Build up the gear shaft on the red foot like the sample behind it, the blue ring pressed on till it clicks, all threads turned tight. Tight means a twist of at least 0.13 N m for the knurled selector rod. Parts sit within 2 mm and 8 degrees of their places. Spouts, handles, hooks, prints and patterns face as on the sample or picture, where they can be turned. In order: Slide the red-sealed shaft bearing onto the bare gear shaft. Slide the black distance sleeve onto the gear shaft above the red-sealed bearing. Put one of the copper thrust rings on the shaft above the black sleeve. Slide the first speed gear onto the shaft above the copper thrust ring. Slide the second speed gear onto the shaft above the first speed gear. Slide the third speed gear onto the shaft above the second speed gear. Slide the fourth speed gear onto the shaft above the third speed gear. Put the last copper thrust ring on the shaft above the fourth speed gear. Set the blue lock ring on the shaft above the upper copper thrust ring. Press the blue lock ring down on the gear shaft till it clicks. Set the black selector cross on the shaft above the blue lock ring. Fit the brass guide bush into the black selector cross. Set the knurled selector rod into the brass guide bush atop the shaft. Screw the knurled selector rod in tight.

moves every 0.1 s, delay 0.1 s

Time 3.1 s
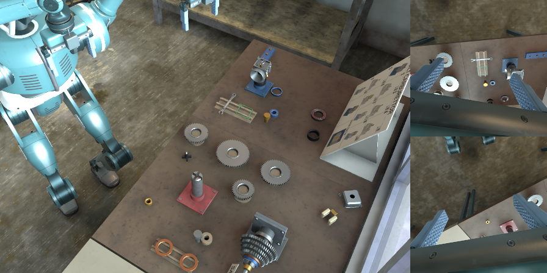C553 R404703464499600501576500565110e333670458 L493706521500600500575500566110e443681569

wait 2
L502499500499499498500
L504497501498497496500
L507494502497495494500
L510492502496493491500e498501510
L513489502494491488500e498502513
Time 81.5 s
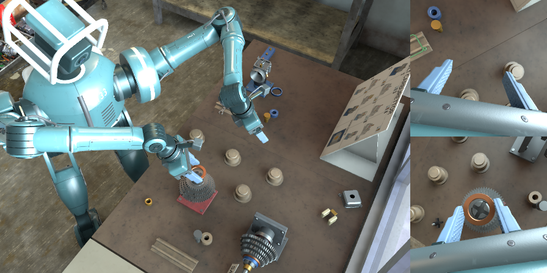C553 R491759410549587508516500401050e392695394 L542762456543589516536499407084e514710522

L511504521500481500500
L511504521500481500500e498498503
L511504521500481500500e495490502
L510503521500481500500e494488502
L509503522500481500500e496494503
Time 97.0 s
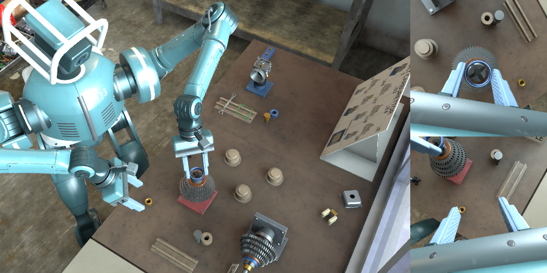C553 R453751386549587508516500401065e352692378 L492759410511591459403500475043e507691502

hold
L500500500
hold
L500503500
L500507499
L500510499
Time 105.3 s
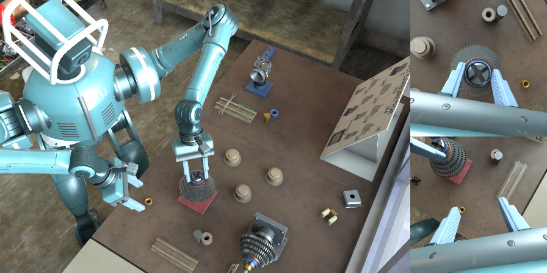C553 R453751386549587508516500401065e352692378 L492764409511591459403501475050e508692500

hold
hold
hold
L500495501
L500485501
L502472503
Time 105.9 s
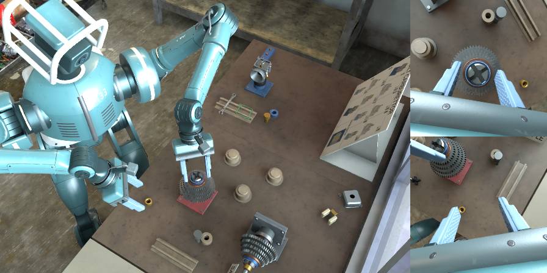C553 R453751386549587508516500401065e352692378 L492762409511591459403500475057e508692500

L507462507
L510462510
L509469510
L506481506
L503492503
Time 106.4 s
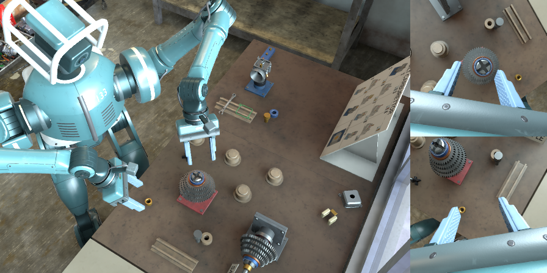C553 R453751386549587508516500401065e352692378 L495745414511591459403500476057e506691508

hold
hold
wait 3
B500504504
B501512511
B501520519
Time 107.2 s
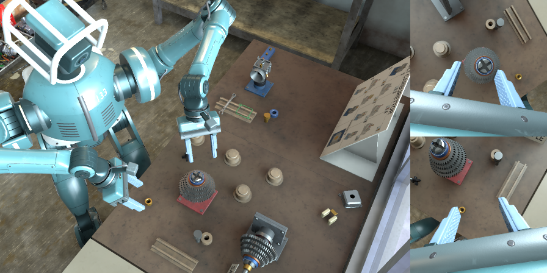C553 R453751386550587508517500401065e352692379 L496744414511591460403501475057e506692510

B501526525
B501530529
B501532531
B501531531
B501528528
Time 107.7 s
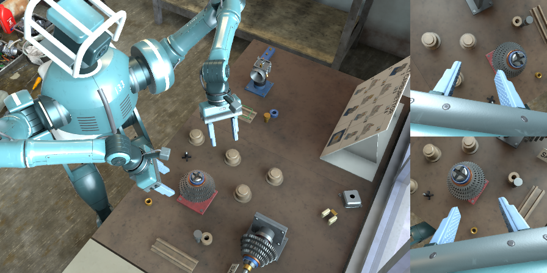C553 R474751399548587513526500403065e374692382 L514744431514591461406500466057e515692527

B501523523
B500517517
B500509509
hold
hold
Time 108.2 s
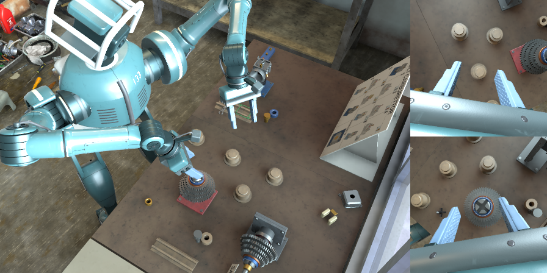C553 R490751411547587516533499406065e391692386 L527744446517591462409500459057e521692542

hold
hold
R500501502500500500475
R498504509500498500500
R496507519500496500500
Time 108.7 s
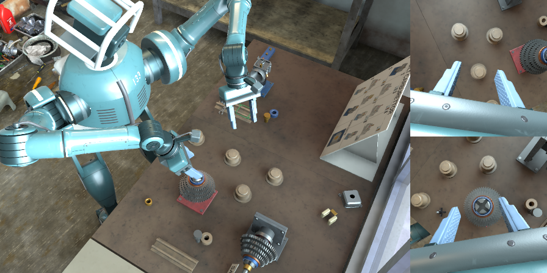C553 R489751411547587516533500406061e391692386 L527744446517591462409500459057e521692542

R493512532500494500500
R490517543500492500500
R489519548500490500500
R489520549500490500500
R490523547501489500500e518495511
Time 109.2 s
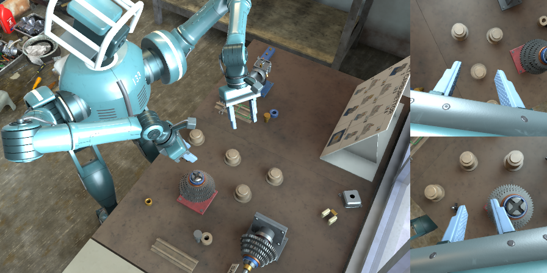C553 R485758429545587522544499410040e394690389 L527744446517591462409500459057e521692542

R491528543501489500500
R492534532500493501500
R495537521
R498533510
R499525503
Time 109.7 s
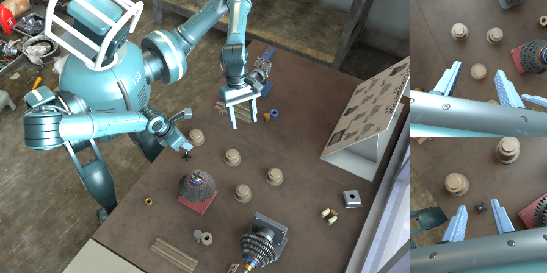C553 R481774448541587528556500417040e406688396 L527744446517591462409500459057e521692542

R499514500501500500500
hold
hold
hold
R502505499500500500490
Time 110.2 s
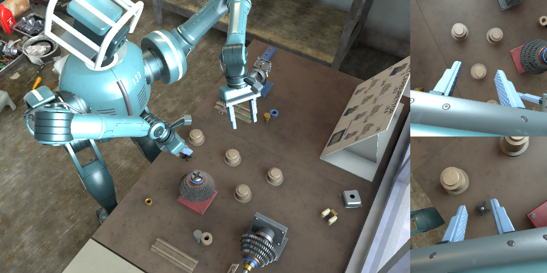C553 R481781449541587528556500417040e409688398 L527744446517591462409500459057e521692542

R503511498499499499500
R502515498
R501515500500500500500
R500514500
R500512500
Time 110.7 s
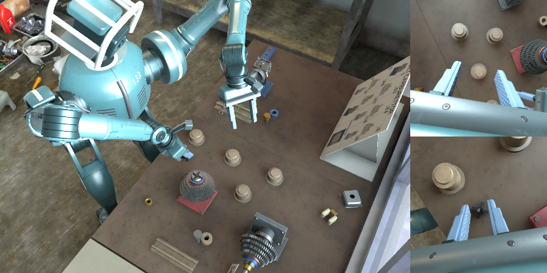C553 R482787448541587528557500418030e413689400 L527744446517591462409500459057e521692542

R500507500
hold
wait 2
R500500500500500500477
hold
hold
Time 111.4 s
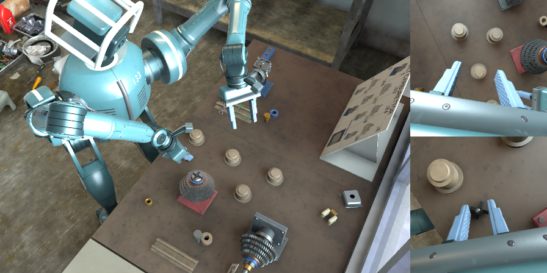C553 R482790448541587528557500418025e416689402 L527744446517591462409500459057e521692542

hold
hold
hold
R500500500500500500496
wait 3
R500495500
R500486500
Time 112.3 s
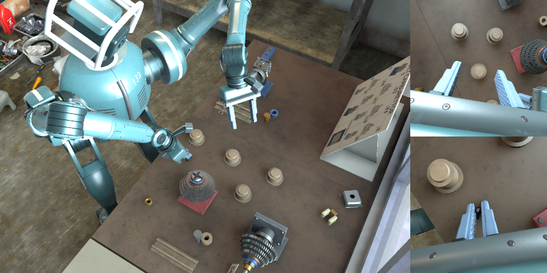C553 R482790448541587528557500418011e416689402 L527744446517591462409500459057e521692542

R500475496500503500500
R500467490500507500500
R501463484500512500500
R502463479500515500500
R503463474500517500500
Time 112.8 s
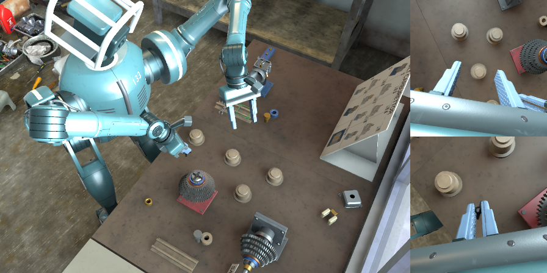C553 R482776445544587524548500412011e406686398 L527744446517591462409500459057e521692542

R503462471500518500500
R503463468500518500500
R503469464500518500500
R503479460500518500500e484492505
R503488458500517500500
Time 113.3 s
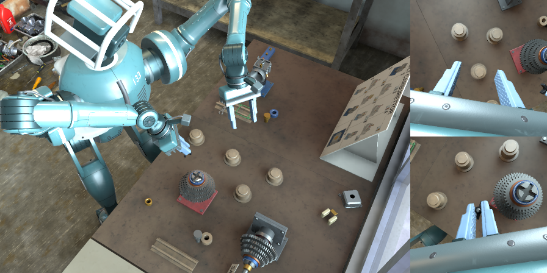C553 R483757428549587509518500402011e392680399 L527744446517591462409500459057e521692542

R503495461500514500500
R502500469500511499500
R501502480499507500500
R501501492499503500500
R500500498
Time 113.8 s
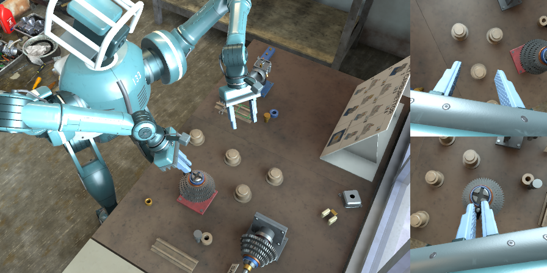C553 R484754411550586497494500400011e388679399 L527744446517591462409500459057e521692542

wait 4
R500500501
hold
hold
hold
R506502500
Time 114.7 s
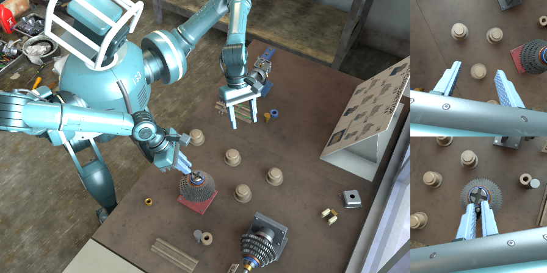C553 R484755410550586497494500400011e389679400 L527744446517591462409500459057e521692542

R513504500
R516505500
R515505500
R509507499
R503510500
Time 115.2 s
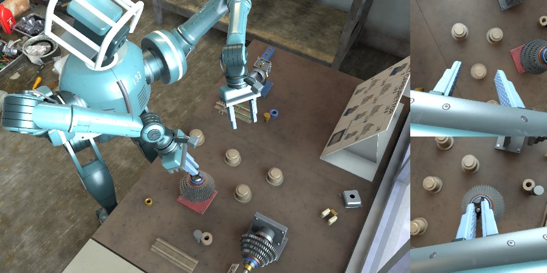C553 R490756410550587497494500400011e395680400 L527744446517591462409500459057e521692542

R500510500
R500509500
R499507500
hold
hold
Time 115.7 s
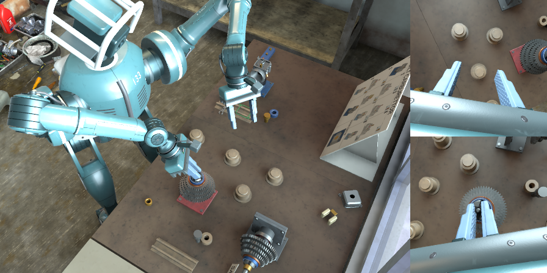C553 R491761410550586496494500400011e397681400 L527744446517591462409500459057e521692542

R499501501500500500529
hold
hold
hold
hold
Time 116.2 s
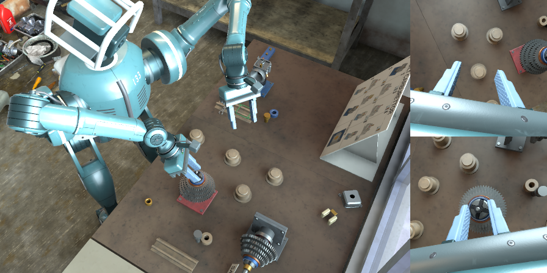C553 R491761410550586496494500400035e397680400 L527744446517591462409500459057e521692542

hold
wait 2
R500498499
R500489500500499500500
R499481500500496500500
R491484499500490500500
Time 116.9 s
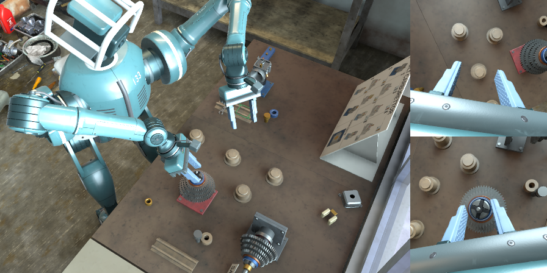C553 R491760410550586497494500400040e396681400 L527744446517591462409500459057e521692542

R482495497500484500500
R474511496500482501500
R468523495500482501500
R466530495500482500500e472525475
R465532494500483500500
